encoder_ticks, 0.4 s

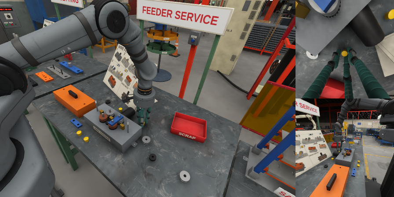R joints -55 63 63 88 -8 32 -23, 561 73 837, 1 0 -100, -12 99 0, 27. Torso joints 846. Base. Camera 178 -286 1385, 60 53 -60, 70 -71 7
1419,2767,2769,3053,1959,2416,1781,27,846,0,0,2048

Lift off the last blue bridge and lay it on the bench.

1417,2769,2736,3071,1954,2433,1776,50,846,0,0,2048
